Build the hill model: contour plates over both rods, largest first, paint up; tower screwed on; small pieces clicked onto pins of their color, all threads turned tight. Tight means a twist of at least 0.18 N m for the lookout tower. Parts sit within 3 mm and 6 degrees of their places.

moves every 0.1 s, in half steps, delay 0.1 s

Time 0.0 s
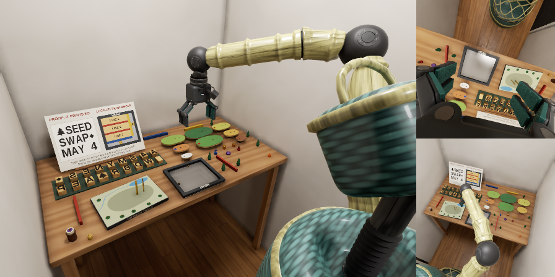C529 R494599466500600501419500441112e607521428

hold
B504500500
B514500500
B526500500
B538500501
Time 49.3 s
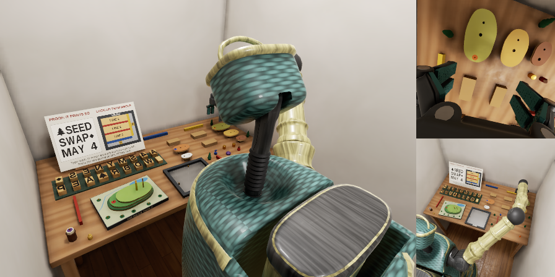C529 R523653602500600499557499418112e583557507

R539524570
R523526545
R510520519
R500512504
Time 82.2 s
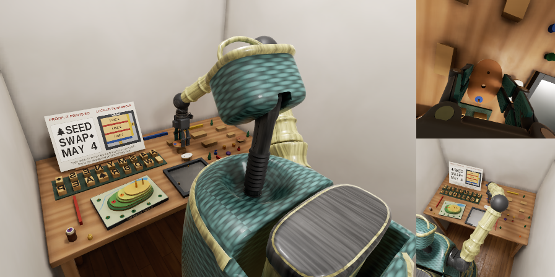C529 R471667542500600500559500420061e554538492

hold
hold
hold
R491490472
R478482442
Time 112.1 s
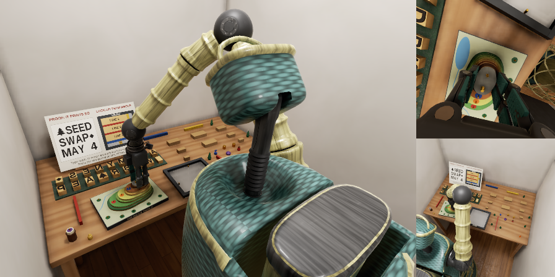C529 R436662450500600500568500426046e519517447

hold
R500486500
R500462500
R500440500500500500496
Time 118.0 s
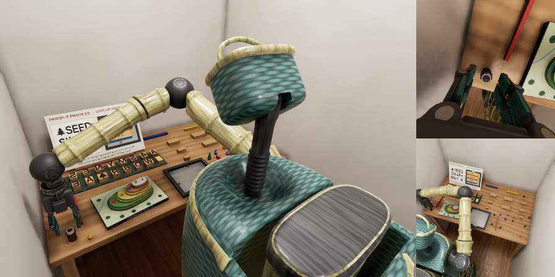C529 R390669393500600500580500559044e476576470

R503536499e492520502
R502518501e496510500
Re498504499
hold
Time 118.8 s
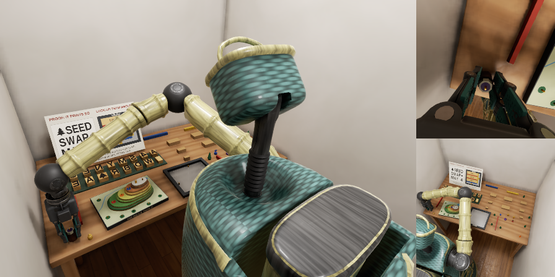C529 R390676393500600500580500560028e475579470

R501490498
R500472500
R500458500
R500452500e509480500
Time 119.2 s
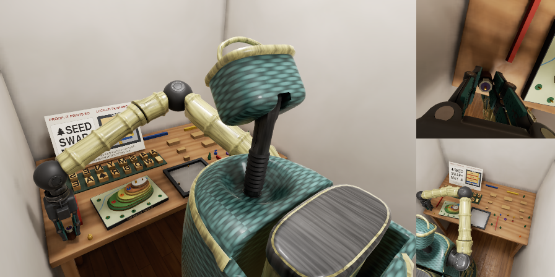C529 R390670393500600500580500559028e476576470

R500462500e506488501
R500482500
hold
hold
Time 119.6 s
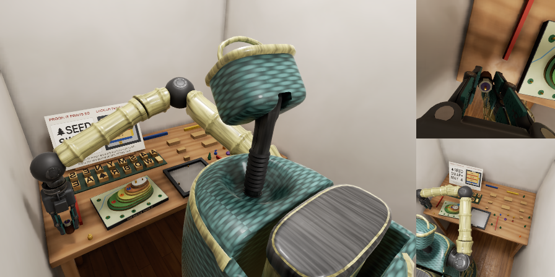C529 R390666393500600500580500559028e477574470

R518488521500490500500
R536476546500478500500
R554464567500464500500e562492565
R561462578500454500500e574500576
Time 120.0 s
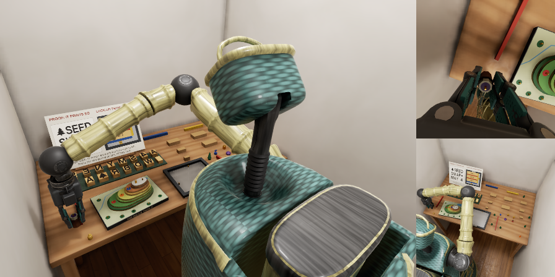C529 R395662400500600500573500568028e482573475

R562464581500450500500e580502575
R565466580501448498500e580504570
R566468579501448498500e580508566
R563470579501448498500e582510562
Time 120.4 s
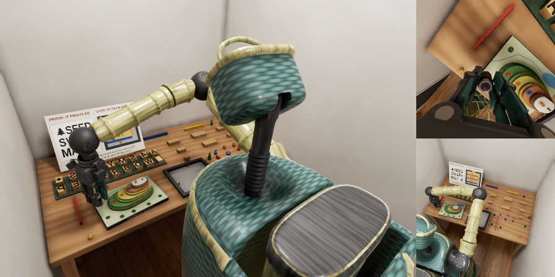C529 R409654417499600500543500591028e499573491

R566472583501446498500e587514561
R566474586501448498500e591516558
R565480585501452498500e590518553
R561486578501460498500e585520545
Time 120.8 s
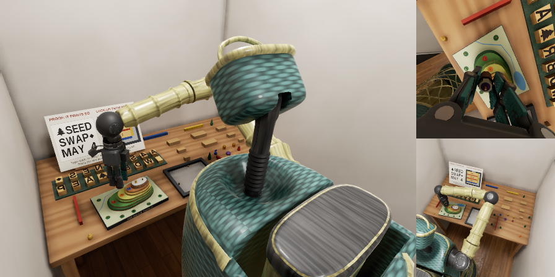C529 R425648438499600500501500600028e523577507

R547500559499476497500
R531512538499490497500
R515516518501496498500
R504514505
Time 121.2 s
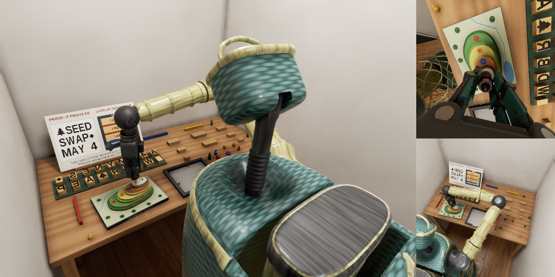C529 R433649447500600500489500599028e534580513

R499508502
R499504502
R500502500
hold
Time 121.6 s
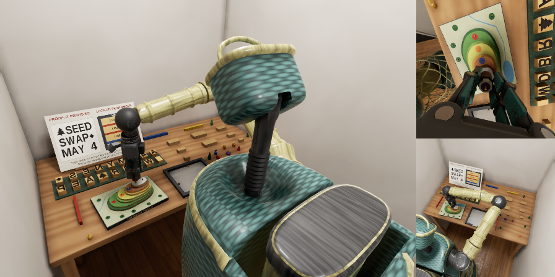C529 R433651447500600500489500599028e533580513

hold
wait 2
R500504500
R500508500
R500508500
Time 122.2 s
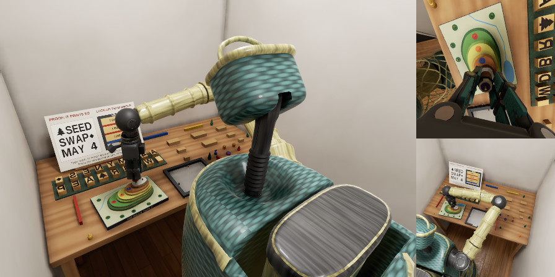C529 R433652447500600500489500599028e533580513

R500506500
R500508500
R500512500
hold
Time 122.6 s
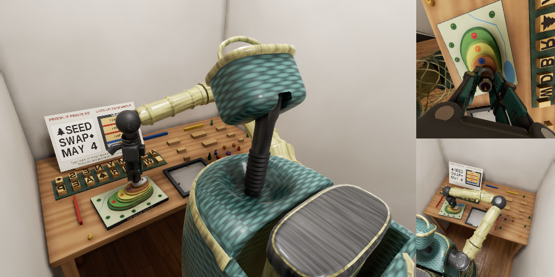C529 R433653448500600500489500599028e533581513

hold
R500502500500544500500e501494498
R500502500500586500500
R500502500500604500500e502468488
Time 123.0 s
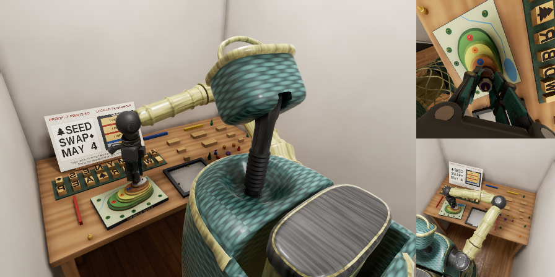C529 R433654448500600500520500598027e533579512

R500502500500608500500
R500502500500608500500e501462482
R500502500501608498500
R500502500500606500500e500460479
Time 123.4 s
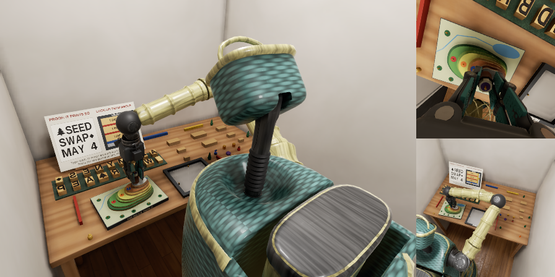C529 R433654448500600500579500561027e534572510

R500502500500608500500e500458479
R500502500501608498500e498456476
R500502500501608498500
R500502500501608498500e497452469
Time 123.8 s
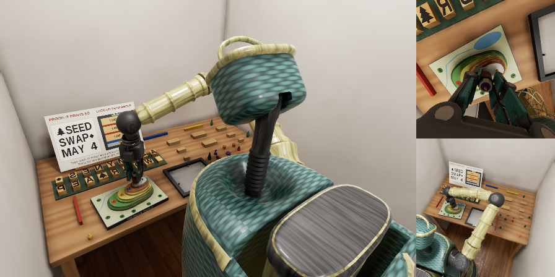C529 R433654448499600500599501485027e534563505

R500502500501608498500
R500502500501608498500e493450464
R500502500501608498500
R500502500501608498500e492446457
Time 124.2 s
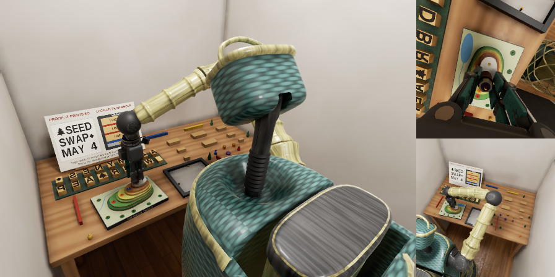C529 R433654448499600500548500412027e533549496

R500502500501608498500
R500502500501608498500e490446448
R500502500501608498500
R500502500500608500500e487444438
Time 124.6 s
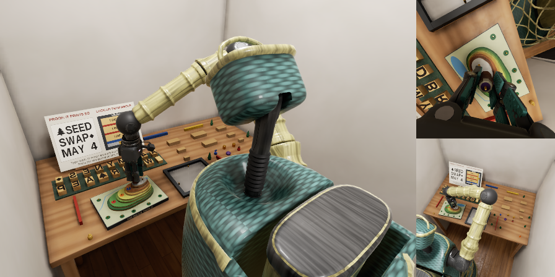C529 R433654447500600500479500402027e532541488

R500502500501608498500
R500502500501608498500e481444427
R500502500501606498500
R500502500501606498500e478450417
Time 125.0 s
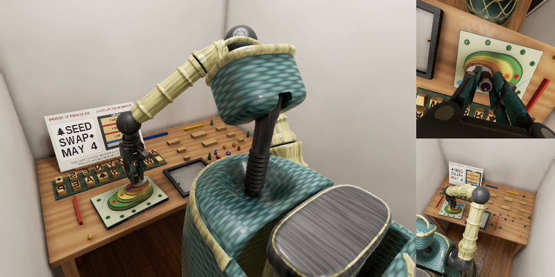C529 R433654447500600500410499456027e528526469

R500502500501608498500
R500502500501608498500e472456406
R500502500501608498500
R502502501501608498500e468466402
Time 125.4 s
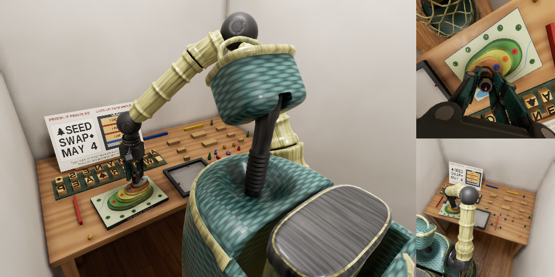C529 R433654447499600499403499526027e525519456

R502502501502608497500e466472401
R502500501502608497500
R502500501501608498500e465484400
R501500503501608498500
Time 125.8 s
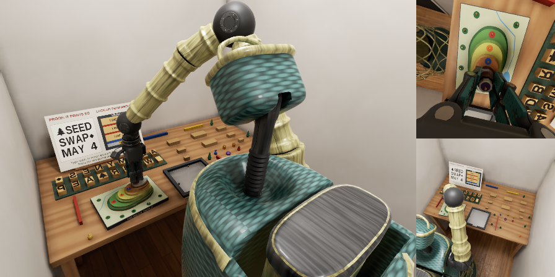C529 R433654447499600499462500592027e517512430

R501500503501602498511e464496406
R501500503501562498500
R501500503501516498500
R500502500501488498500
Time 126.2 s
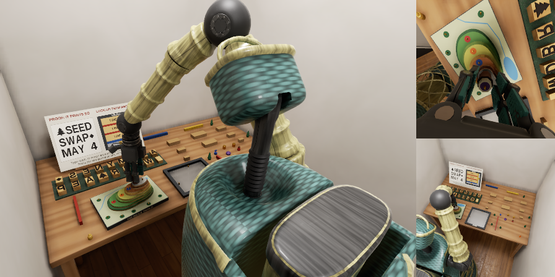C529 R433654448499600500508500600039e512511418

R499500497501472498500
R499500497500442500500e518502549
R500500500500410500500e530506581
R502500501500394500500
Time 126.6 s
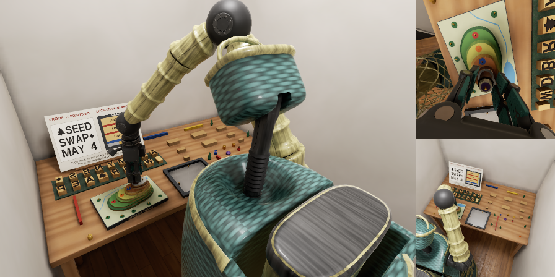C529 R433655448500600500466500594039e516512428

R500500500500392500500e533516597
R499500497500392500500
R498500499500392500500e529528599
R500500500500392500500
